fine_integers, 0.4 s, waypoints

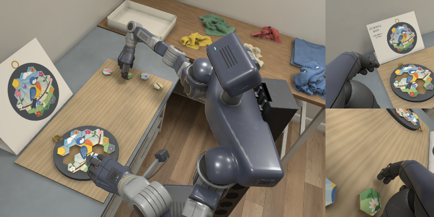R 379 -601 52, 0 0 -100, 30 95 0, 81, tips 15 -1 125, 24 95 126, 7 94 125, -10 40 66, -21 39 59. L 377 215 385, -2 -50 -87, -89 41 -21, 96, tips 15 12 123, 21 -106 124, 4 -106 125, -13 -107 122, -28 -104 102. Base. Camera 345 646 1122, -11 -67 -73, -99 2 13
37860,-60061,5167,-4843,-31001,15,8085,1497,-135,12485,2365,9459,12553,659,9440,12548,-953,4036,6617,-2142,3898,5926,37678,21516,38484,14400,-23843,6222,9600,1505,1200,12308,2111,-10566,12423,401,-10620,12530,-1254,-10690,12154,-2815,-10437,10222,0,0,0

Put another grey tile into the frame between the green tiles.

37914,-59886,2973,-4845,-30994,13,4848,1505,1474,12494,2365,7508,12556,657,7341,12553,-954,4038,6631,-2124,3899,5930,37700,21499,38483,14402,-23840,6214,9600,1501,1198,12309,2112,-10566,12424,401,-10620,12530,-1257,-10690,12154,-2817,-10436,10223,-12,-4,1
